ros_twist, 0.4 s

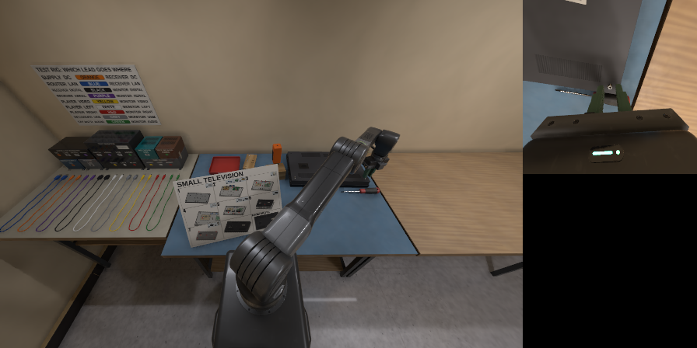R 581 -579 79, -2 0 -100, 24 -97 0, 21. Base. Head 0 45. Camera -86 -3 757, 71 0 -71, 0 -100 0

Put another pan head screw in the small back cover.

twist: {linear: {x: 0.055, y: 0.145, z: 0.152}, angular: {x: 0.02, y: -0.08, z: 0.01}}
gripper: {position: 0.025}
cmd_vel: {linear: {x: 0.000, y: 0.000}, angular: {z: 0.000}}
head: {pan: 0.00, tilt: 0.00}
